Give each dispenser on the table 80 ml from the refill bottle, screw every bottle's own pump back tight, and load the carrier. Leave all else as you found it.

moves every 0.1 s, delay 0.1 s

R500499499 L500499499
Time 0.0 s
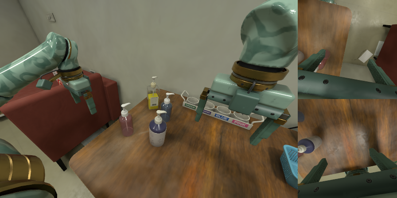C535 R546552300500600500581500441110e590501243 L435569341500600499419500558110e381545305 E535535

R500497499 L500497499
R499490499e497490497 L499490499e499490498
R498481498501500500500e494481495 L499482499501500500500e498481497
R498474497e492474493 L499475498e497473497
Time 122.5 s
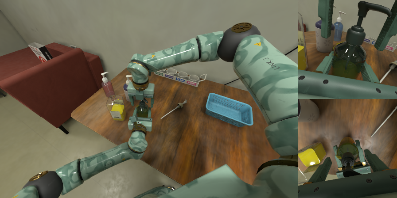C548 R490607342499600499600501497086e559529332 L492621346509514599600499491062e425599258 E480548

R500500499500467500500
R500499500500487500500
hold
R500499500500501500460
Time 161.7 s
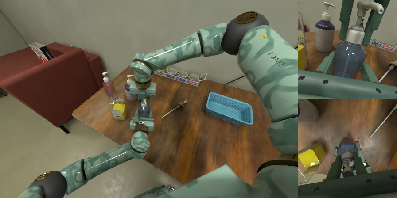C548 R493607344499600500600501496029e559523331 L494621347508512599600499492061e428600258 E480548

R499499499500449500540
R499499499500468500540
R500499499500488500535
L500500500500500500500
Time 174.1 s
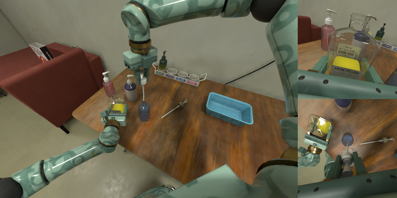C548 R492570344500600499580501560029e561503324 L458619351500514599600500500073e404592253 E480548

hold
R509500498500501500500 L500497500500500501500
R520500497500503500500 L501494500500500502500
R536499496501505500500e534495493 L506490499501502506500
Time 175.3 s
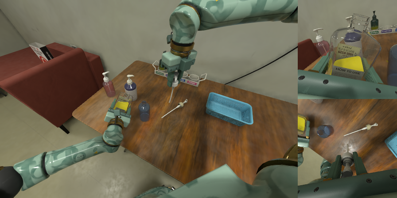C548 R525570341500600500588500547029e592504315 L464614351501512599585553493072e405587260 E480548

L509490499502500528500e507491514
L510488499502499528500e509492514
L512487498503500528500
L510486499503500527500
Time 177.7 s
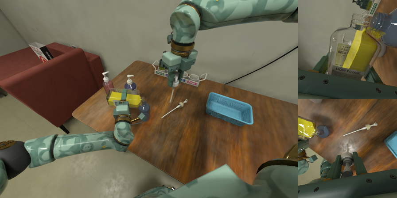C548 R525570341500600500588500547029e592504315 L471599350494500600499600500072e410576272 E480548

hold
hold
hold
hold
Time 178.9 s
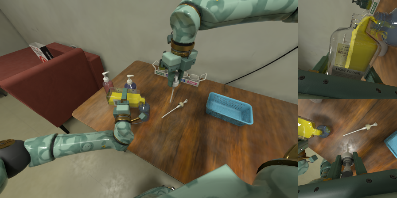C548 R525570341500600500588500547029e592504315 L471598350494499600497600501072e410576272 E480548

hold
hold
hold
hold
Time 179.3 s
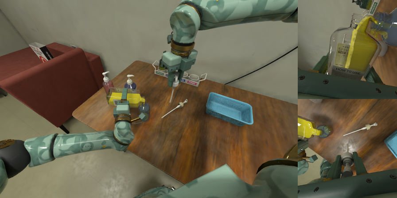C548 R525570341500600500588500547029e592504315 L471598350494499600497600501072e410576272 E480548

hold
hold
hold
hold
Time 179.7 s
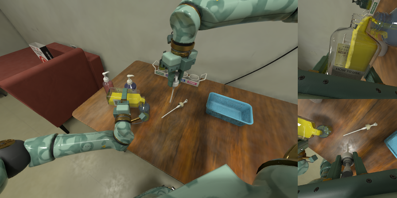C548 R525570341500600500588500547029e592504315 L471598350494499600497600501072e410576272 E480548

hold
hold
hold
hold
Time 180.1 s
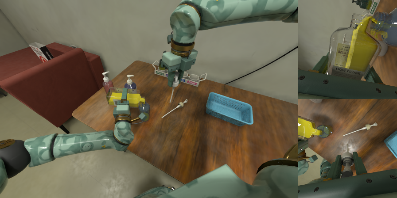C548 R525570341500600500588500547029e592504315 L471598350494499600497600501072e410576272 E480548

hold
hold
L501497499500500503500
L501495498500500505500
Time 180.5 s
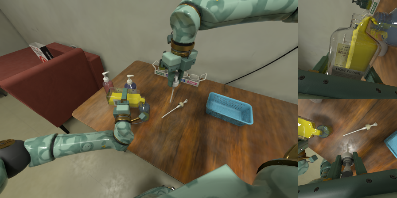C548 R525570341500600500588500547029e592504315 L471598350494499600497600501072e410576272 E480548

hold
hold
hold
hold
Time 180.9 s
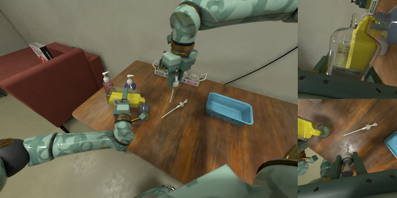C548 R525570341500600500588500547029e592504315 L471598350494499600493600500072e410575273 E480548

hold
hold
hold
hold
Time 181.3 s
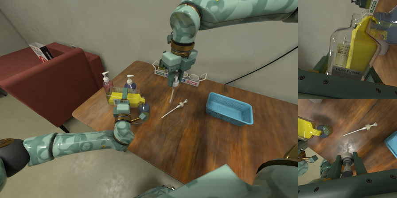C548 R525570341500600500588500547029e592504315 L471597350494499600493600501072e410575273 E480548

hold
hold
hold
hold
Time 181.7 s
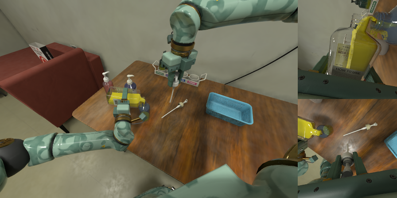C548 R525570341500600500588500547029e592504315 L471597350494499600493600501072e410575273 E480548

hold
hold
hold
hold
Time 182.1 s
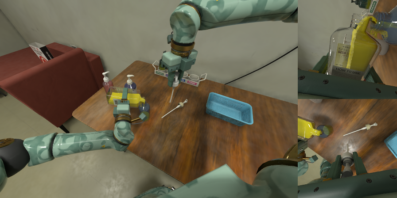C548 R525570341500600500588500547029e592504315 L471597350494499600493600501072e410575273 E480548

hold
hold
hold
hold
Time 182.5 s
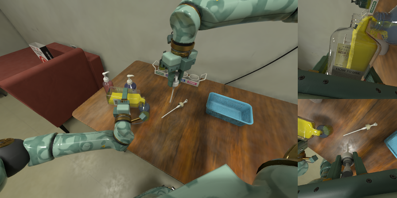C548 R525570341500600500588500547029e592504315 L471597350494499600493600501072e410575273 E480548

hold
hold
hold
hold
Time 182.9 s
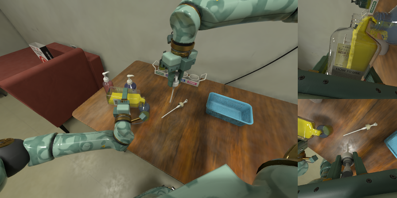C548 R525570341500600500588500547029e592504315 L471597350494499600493600501072e410575273 E480548

hold
hold
hold
hold
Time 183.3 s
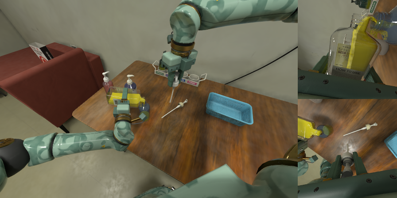C548 R525570341500600500588500547029e592504315 L471597350494499600493600501072e410575273 E480548

hold
hold
L501497500501500502500
L501496500501500503500
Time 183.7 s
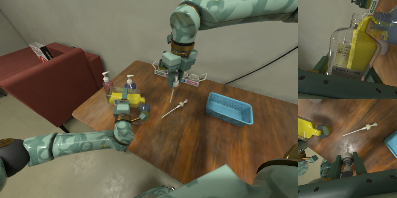C548 R525570341500600500588500547029e592504315 L471597350494499600493600501072e410575273 E480548

hold
hold
hold
hold
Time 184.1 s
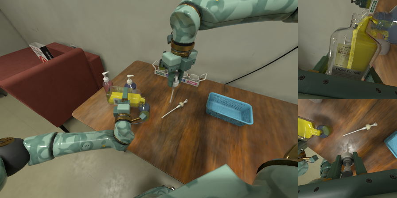C548 R525570341500600500588500547029e592504315 L472597350495498600490599501072e410574273 E480548

hold
hold
hold
hold
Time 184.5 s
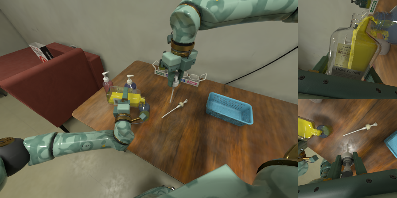C548 R525570341500600500588500547029e592504315 L472597350494498600490599501072e410574273 E480548

hold
hold
hold
hold
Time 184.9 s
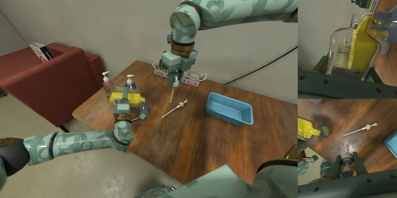C548 R525570341500600500588500547029e592504315 L472597350494498600490600501072e410574273 E480548

hold
hold
hold
hold
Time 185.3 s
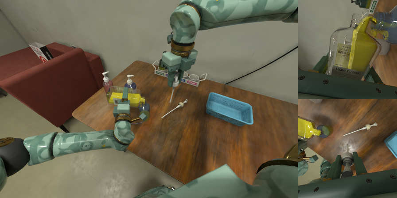C548 R525570341500600500588500547029e592504315 L472597350494498600490600501072e410574273 E480548

hold
hold
hold
hold
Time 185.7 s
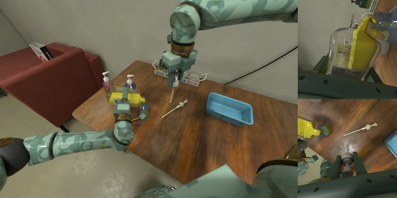C548 R525570341500600500588500547029e592504315 L472597350494498600490600501072e410574273 E480548

hold
L500502500500500496500
L499505500500500492500
L499508499499501490500
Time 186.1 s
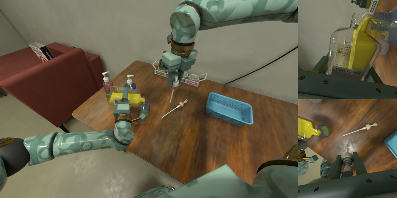C548 R525570341500600500588500547029e592504315 L472597350494498600492600501072e410575273 E480548

L498508499499501489500
L499506499499500492500
L500503499500500495500
L500500500500500498500
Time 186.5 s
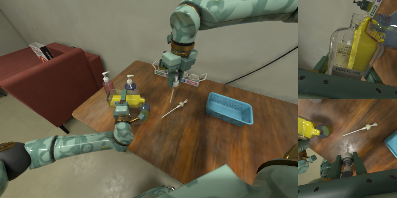C548 R525570341500600500588500547029e592504315 L471601350495501600507600500072e410578271 E480548

hold
L500499499500500499500
L500501499500500497500
L499505499499500492500e500502499
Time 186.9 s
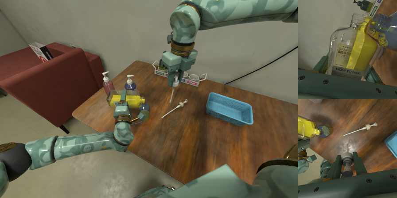C548 R525570341500600500588500547029e592504315 L471601350495501600509600500072e410578271 E480548

L498509500499500486500
L497513500499500480500
L496514500498500476500
L493514499497501474500
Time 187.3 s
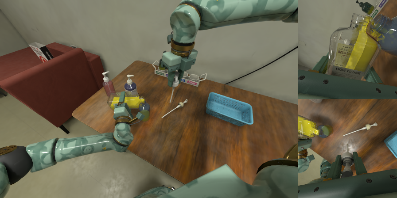C548 R525570341500600500588500547029e592504315 L470606350495504600532595498072e410582268 E480548

L491512500498501473500
L489510500498500473500
L490509500498500473500
L491508500498500473500
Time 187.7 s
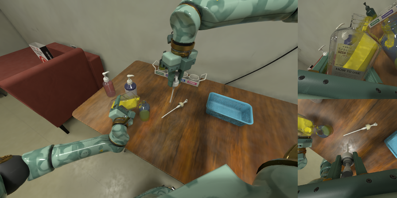C548 R525570341500600500588500547029e592504315 L467610350498509600563578495072e407584264 E480548

L493507500498500473500
L494505500498500474500e494503491
L496503499498500474500
L495502499498500474500
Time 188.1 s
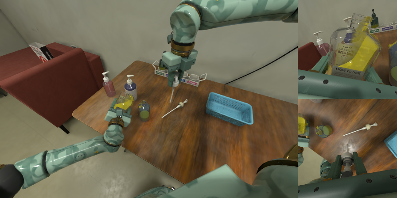C548 R525570341500600500588500547029e592504315 L464614351502512599588547493072e404587259 E480548

L494502500498499475500
L491504501499496479500
L489506500499494483500
L490507500500495488500
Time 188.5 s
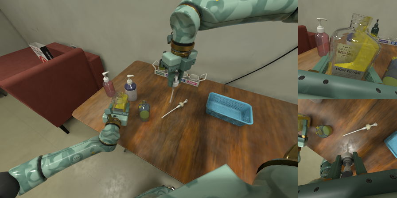C548 R525570341500600500588500547029e592504315 L461616351503514599599510495072e403591254 E480548

R498499500 L492508500500496493532
R488499501500499500500 L496506500500498497500
R477500502500497500500 L499504499
R462500503500494500500 L499502498
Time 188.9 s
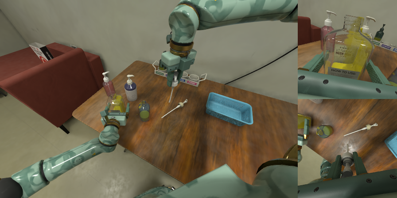C548 R521570341500600500588500548029e587503317 L458619352500514599600500500104e404592253 E480548

R452500505501493500500 L500500495
R447500505501493500500 L500498485
R450500504500493501500 L500496474
R461499503500494501500e463499505 L503495463e488504480
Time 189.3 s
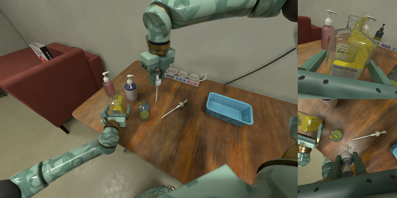C548 R504571343501600500583499555029e572502322 L458619349500514599600500500104e403593251 E480548

R475499502 L508495458501501500500e490505479
R488499501501499501500 L519497464501502500500
L532499475501502500500
L545501488500503500500
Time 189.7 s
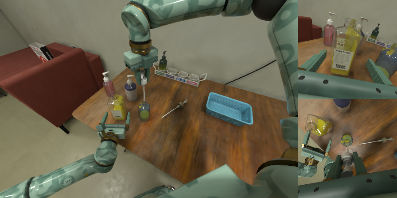C548 R493571344500600500580500560029e561502324 L461617333501514599600500499104e400595243 E480548

L552503495500504500500
L553503498500504500500
L549503498500503500500
L537502498500503500500e527506510
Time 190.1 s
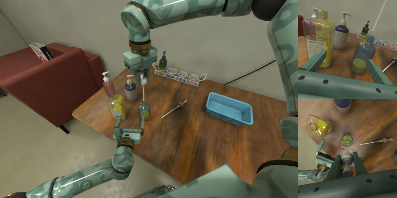C548 R492571344500600500580500560029e561502323 L484618330507514599600500493104e417603247 E480548

L524502498e516502508
L512501499
hold
hold
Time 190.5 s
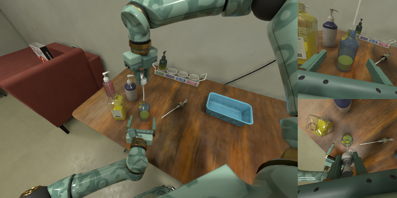C548 R492571344500600500580500560029e561502323 L493619330508514599600500491104e421604249 E480548

hold
L500500504
L500500511
L501501519
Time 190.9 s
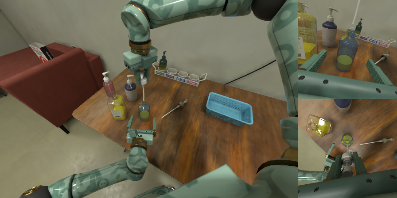C548 R492571344500600500580500560029e561502323 L493619330509514599600500491104e422604249 E480548

L502503526500500500479
L503504530
L503503529
L502502522
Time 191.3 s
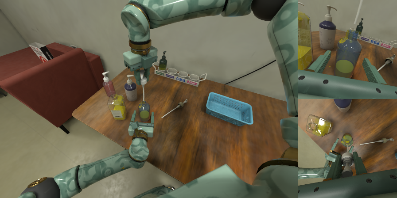C548 R492571344500600500580500560029e561502323 L494621342508513599600500491083e426600257 E480548

L501502513
L501500506
hold
hold
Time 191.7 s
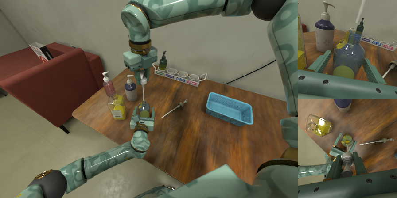C548 R492571344500600500580500560029e561502323 L494622347509514599600500491083e428599259 E480548

hold
L500500500500500500474
hold
hold
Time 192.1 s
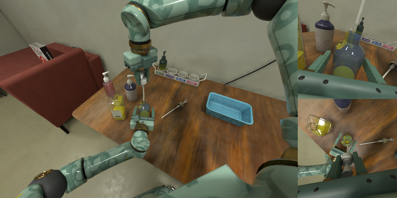C548 R492571344500600500580500560029e561502323 L494622347509514599600500491071e428599259 E480548

hold
hold
hold
R500502499
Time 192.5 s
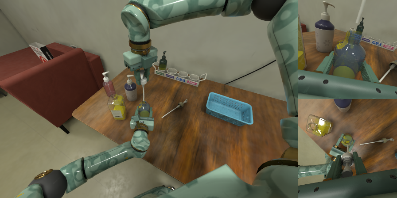C548 R492571344500600500580500560029e561502323 L494622348509514599600500491062e428599259 E480548

R500507499
R500515500
R500523500
R500532499
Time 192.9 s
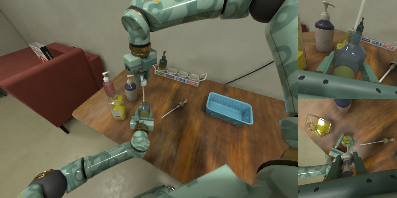C548 R492575344500600500580500560029e560505325 L494622348509514599600500491062e428599259 E480548

R501537499
R501537499
R500533499
R500525499
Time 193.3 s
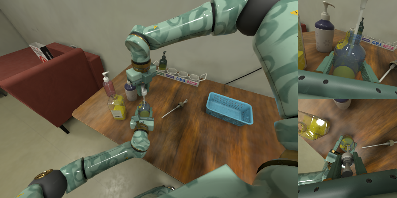C548 R492590344500600500580500560029e559513328 L494622347509514599600500491062e428599259 E480548

R500516499500499500500
R501508499
hold
hold
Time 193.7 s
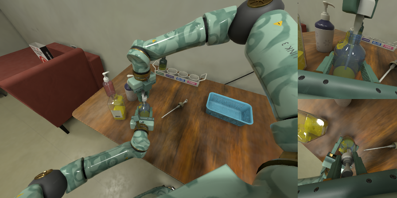C548 R492597344500600500580500561029e559516329 L494622347509514599600500491062e428599259 E480548

hold
R500500500
R500502501
R500504501
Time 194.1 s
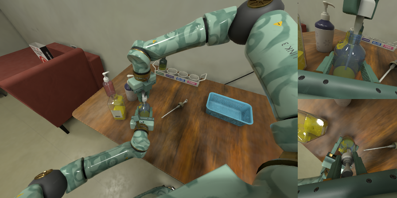C548 R492597344500600500580500561029e558516329 L494622347509514599600500491062e428599259 E480548

R500505500
R500505499
R500504499
R500504500
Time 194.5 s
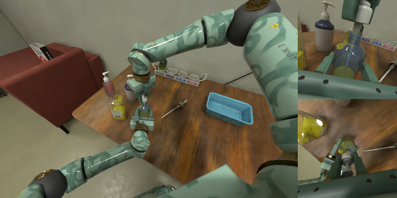C548 R492599344500600500580500560029e558517329 L494622347509514599600500491062e428599259 E480548

R500505500
R500506499
R500505499
R500505499
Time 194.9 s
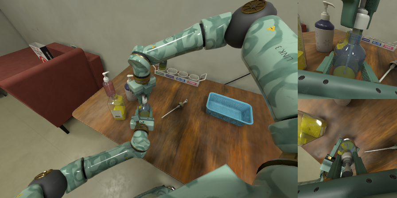C548 R492601344500600500580500560029e558519330 L494622347509514599600500491062e428599259 E480548

R500505500
R500505500
R500505499
R501505499
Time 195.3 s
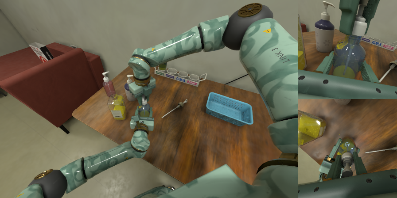C548 R492604344500600500580500560029e557520330 L494622347509514599600500491062e428599259 E480548

R501505499
R500505500
R500505500
R500503499
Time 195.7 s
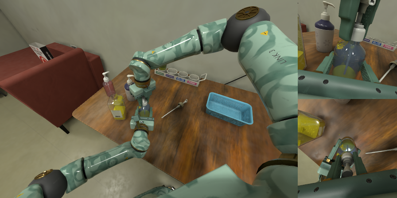C548 R492606344500600500580500561029e557522330 L494622348509514599600500491062e428599259 E480548

R500499499 L500499500500500500500
hold
hold
hold
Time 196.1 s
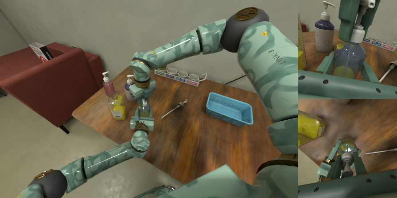C548 R492606344500600500580500560029e557521330 L494622347509514599600500491062e428599259 E480548

hold
hold
R501500500500522500492
R501500500500544500500
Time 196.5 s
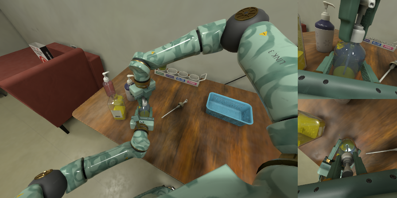C548 R492606344500600500581500558029e557522330 L494621347509513599600500491062e428599259 E480548

R500500499500554500500
R500500499501554499500
R500500499500553499500
R500500499500554500500
